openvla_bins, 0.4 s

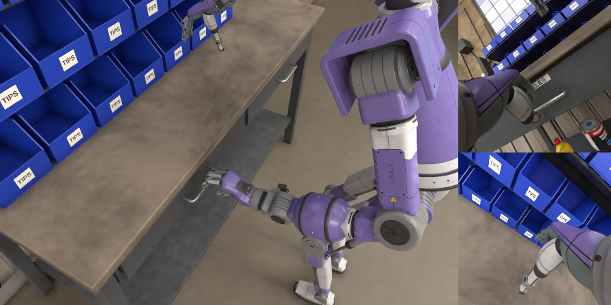R -74 -309 979, 0 69 73, -87 -35 33, 96, tips 15 -12 123, 21 106 124, 4 106 125, -13 107 122. L -43 99 1040, -68 19 71, 57 74 35, 32, tips 15 -24 124, 21 -70 125, 4 -70 125, -12 -70 122. Camera 890, 0 -69 -73

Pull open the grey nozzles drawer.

128 128 128 128 128 128 255 128 128 128 128 128 128 128 128 128 128 128 128 107 134 149 128 128 128 56 129 125 128 128 130 128 128 130 128 128 132 128
